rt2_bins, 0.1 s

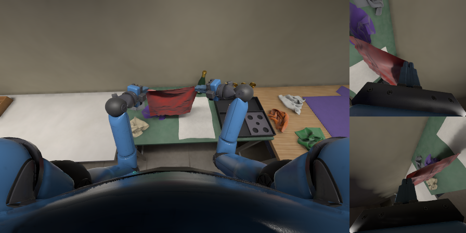R 542 -126 475, 56 68 -46, -30 -36 -89, 2. L 535 156 476, 84 -29 -47, 44 -16 88, 2. Base. Head 0 60. Camera 97 0 945, 50 0 -87, 0 -100 0

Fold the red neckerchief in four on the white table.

0 128 128 128 128 128 128 255 128 128 128 128 128 128 255 121 145 128 128 128
